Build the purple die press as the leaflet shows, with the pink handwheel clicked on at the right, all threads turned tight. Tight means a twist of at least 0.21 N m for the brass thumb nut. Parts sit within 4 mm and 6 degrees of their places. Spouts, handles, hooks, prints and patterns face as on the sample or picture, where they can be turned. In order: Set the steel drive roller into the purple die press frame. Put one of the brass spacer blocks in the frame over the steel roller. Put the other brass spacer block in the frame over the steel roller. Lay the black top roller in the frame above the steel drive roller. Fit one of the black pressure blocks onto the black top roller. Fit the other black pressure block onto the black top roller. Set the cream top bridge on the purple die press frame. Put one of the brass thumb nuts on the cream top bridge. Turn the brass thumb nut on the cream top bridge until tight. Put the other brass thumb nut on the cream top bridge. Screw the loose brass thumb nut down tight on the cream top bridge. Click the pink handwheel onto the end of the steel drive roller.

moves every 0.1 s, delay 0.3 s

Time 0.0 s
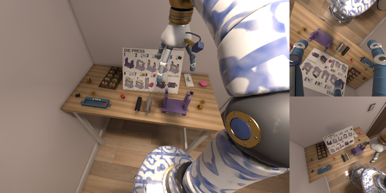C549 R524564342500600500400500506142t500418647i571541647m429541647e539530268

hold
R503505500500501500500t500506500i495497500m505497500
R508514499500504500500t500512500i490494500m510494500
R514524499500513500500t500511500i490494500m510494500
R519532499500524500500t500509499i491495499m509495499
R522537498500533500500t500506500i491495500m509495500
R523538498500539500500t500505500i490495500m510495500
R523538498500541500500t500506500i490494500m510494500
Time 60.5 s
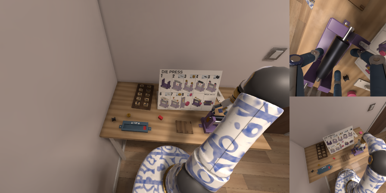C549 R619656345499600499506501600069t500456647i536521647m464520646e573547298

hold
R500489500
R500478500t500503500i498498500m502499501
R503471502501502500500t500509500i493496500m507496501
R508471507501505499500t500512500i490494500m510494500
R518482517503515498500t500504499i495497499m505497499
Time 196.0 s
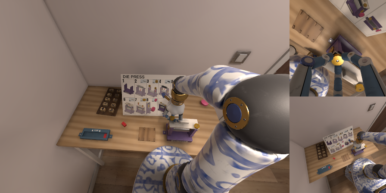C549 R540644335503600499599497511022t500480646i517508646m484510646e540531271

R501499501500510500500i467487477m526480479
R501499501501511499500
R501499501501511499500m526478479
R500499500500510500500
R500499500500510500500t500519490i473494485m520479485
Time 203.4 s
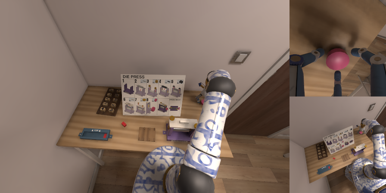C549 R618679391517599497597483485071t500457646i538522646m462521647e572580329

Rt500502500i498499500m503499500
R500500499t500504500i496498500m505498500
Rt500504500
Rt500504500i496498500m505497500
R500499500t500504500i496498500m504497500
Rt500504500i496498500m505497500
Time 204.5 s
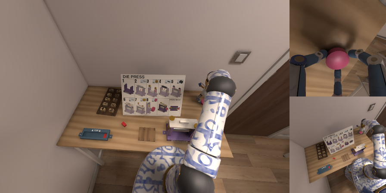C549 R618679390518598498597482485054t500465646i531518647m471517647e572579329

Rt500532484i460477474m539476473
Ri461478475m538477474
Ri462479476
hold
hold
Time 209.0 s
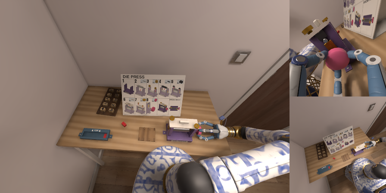C549 R584669326402513512517590541047t500468645i528517646m474516646e620595278

R492500501
R493500500
R491500500
R489500501
R486500501
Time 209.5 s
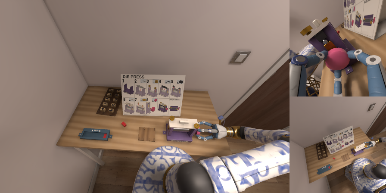C549 R582669327402513512517590541047t500468645i528517645m474516646e620594279

R484500501
R486501501
Rt500528488i464476477m537477475
hold
hold
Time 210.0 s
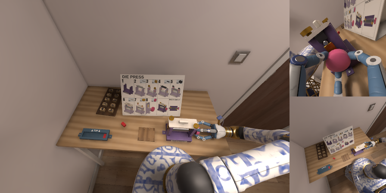C549 R580668327402512512516590541046t500470644i527519645m474517646e619593278

R491501501
R495501501e500499498
R499501501
R502501500
R501501500500500498500
hold
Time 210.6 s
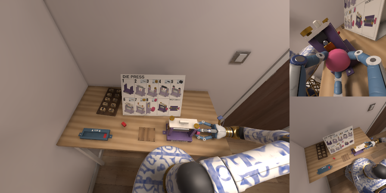C549 R581668327401512512516590541046t500469644i527518645m474516646e620594278

hold
R500501500
R499501500t500522492i471482485m530483483
Rt500508498i489493497m511494496
Rt500499500i500500501m499500500
Rt500499500i500501500m499500500
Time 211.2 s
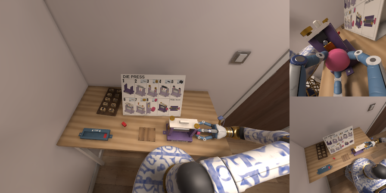C549 R582668327401512512516590541046t500469644i527518645m474516646e620595278

Rt500499500i500501500m499501500
Rt500499500i501501500m499501500
Rt500495500i504502499m494504499
Rt500490501i508504500m491505500
Rt500490502i507503501
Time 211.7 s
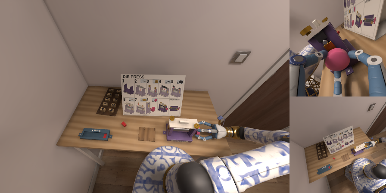C549 R582669327402513512517590541052t500466645i529519646m471517647e620594278

Rt500496501i505501501
Rt500500501
hold
hold
R509500500
R518500499
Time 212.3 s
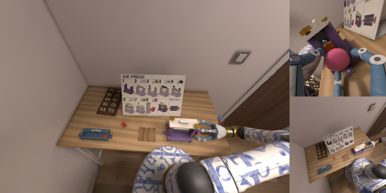C549 R582669327402513512517590541071t500456646i537522647m463522647e620594278

R523500498
R523498498
R517489499
R511479500
R512469499
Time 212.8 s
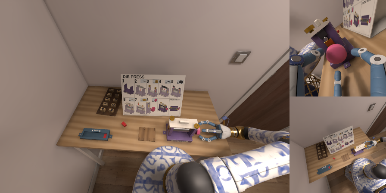C549 R589669326402514512517590541070t500457647i537522647m463522647e621596278

R516465499
R516471499
R511480499
R506489500
hold
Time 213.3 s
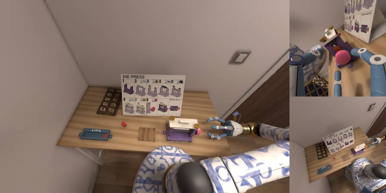C549 R597655326402514512518589541070t500457647i537522647m463522647e619590276

hold
hold
hold
hold
hold
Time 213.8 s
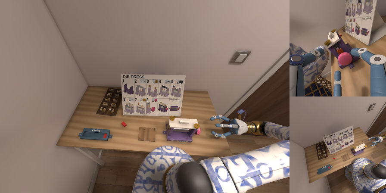C549 R600651326402514512517590541070t500457647i537522647m463522647e619587276

hold
hold
hold
hold
hold
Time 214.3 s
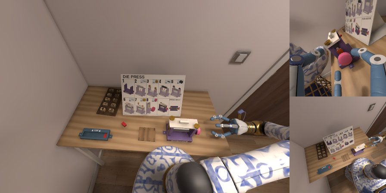C549 R600651326402513512517590541070t500457647i537522647m463522647e619587276

hold
hold
hold
hold
hold
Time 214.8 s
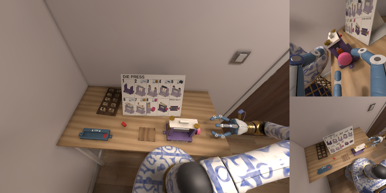C549 R600651326402513512517590541070t500457647i537522647m463522647e619588276

done
